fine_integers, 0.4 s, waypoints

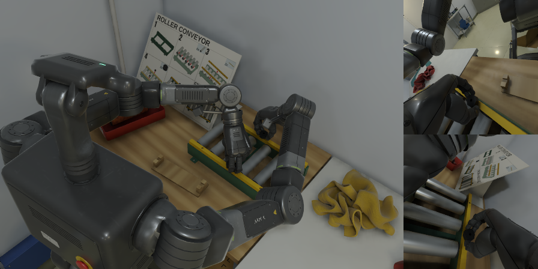R 621 -144 80, 0 -1 -100, 44 90 -1, 20, tips 13 31 123, 24 66 125, 7 65 125, -10 40 63, -21 39 57. L 446 -112 82, 0 0 -100, 68 73 1, 26, tips 18 -27 124, 23 -69 125, 5 -69 125, -10 -41 58, -22 -40 53. Base. Camera -247 -435 1026, 58 36 -73, 54 -84 1
62101,-14439,8037,-7038,-30613,83,1979,1274,3078,12335,2443,6630,12518,657,6485,12456,-960,4025,6281,-2082,3909,5672,44624,-11173,8154,11457,29247,86,2635,1755,-2742,12371,2295,-6851,12517,525,-6903,12465,-959,-4091,5778,-2183,-4002,5259,0,0,0

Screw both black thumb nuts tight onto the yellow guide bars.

61896,-14363,8205,-18263,-25570,-6,532,1946,5788,11336,2191,4883,11944,527,5084,11861,-959,4027,5884,-2061,3966,5334,44451,-11042,8221,-658,31371,79,2622,1688,-2525,12369,2260,-6820,12505,525,-6803,12465,-958,-4091,5979,-2083,-4001,5360,-27,24,-2
